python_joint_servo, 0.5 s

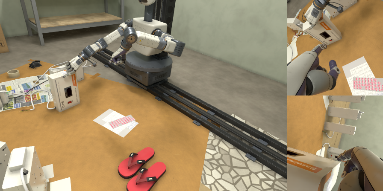R joints 64 4 -60 65 9 -58 -16, 777 -5 300, 66 -49 -57, 58 82 -4, 72, tips 15 -12 123, 15 105 124, 6 44 74, -10 40 66, -22 39 59. L joints 106 62 -89 81 112 -88 -41, 548 373 443, -10 20 -97, -44 87 22, 0, tips 33 -78 95, 27 -143 97, 5 -40 64, -10 -38 59, -22 -38 55. Torso joints 16. Base. Camera 1153 1301 962, -55 -63 -55, -78 62 7
right.servo_j([1.120, 0.069, -1.047, 1.127, 0.157, -1.012, -0.286])
right.gripper.move(0.072)
right.move_thumb(0.015, -0.012, 0.123)
right.move_index(0.015, 0.105, 0.124)
right.move_middle(0.006, 0.044, 0.074)
right.move_ring(-0.010, 0.040, 0.066)
right.move_little(-0.022, 0.039, 0.059)
left.servo_j([1.855, 1.086, -1.561, 1.414, 1.949, -1.538, -0.722])
left.gripper.move(0.000)
left.move_thumb(0.033, -0.078, 0.095)
left.move_index(0.027, -0.143, 0.097)
left.move_middle(0.005, -0.040, 0.064)
left.move_ring(-0.010, -0.038, 0.059)
left.move_little(-0.022, -0.038, 0.055)
torso.move(0.016)
base.move(0.000, 0.000, 0.000)

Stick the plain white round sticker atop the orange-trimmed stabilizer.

right.servo_j([1.114, 0.078, -1.046, 1.146, 0.155, -1.021, -0.285])
right.move_thumb(0.015, -0.013, 0.123)
right.move_little(-0.021, 0.039, 0.059)
left.move_thumb(0.033, -0.078, 0.094)
left.move_index(0.027, -0.143, 0.096)
left.move_middle(0.005, -0.039, 0.065)
